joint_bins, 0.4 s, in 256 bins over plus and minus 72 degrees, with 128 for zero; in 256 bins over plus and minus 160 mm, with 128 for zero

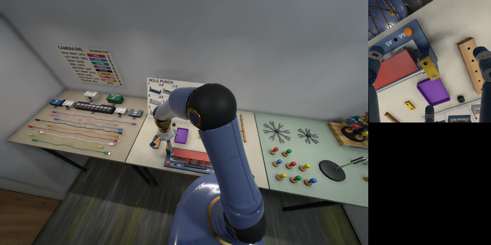R joints -44 31 3 109 -3 40 17, 359 323 128, 0 0 -100, 84 54 0, 142, tips 0 -84 146, 70 41 147, -70 41 147. Torso joints 572. Base. Camera 14 165 790, 61 11 -79, 18 -98 0

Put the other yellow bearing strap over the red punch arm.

131 126 129 128 127 130 122 226 128 140 128 120 124 128 136 123 128 128 128 128 128
